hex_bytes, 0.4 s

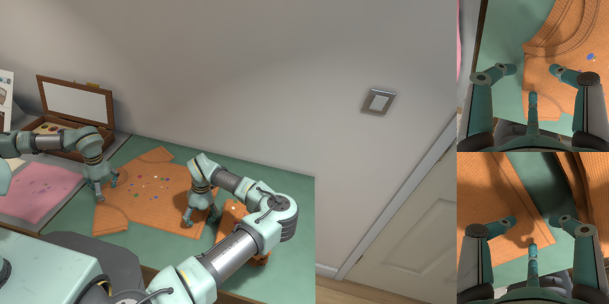R -29 786 581, 0 100 0, 26 0 -96, 61, tips 0 -39 146, 33 19 146, -33 19 146. L -402 787 679, 0 100 0, 70 0 71, 62, tips 0 39 147, 34 -19 147, -34 -19 147. Base. Camera 819, 6 63 77, 100 -10 0

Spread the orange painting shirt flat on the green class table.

8008038538008008009068008008008008008008008008008018098528008008008FF800800800800800800800800800800800800
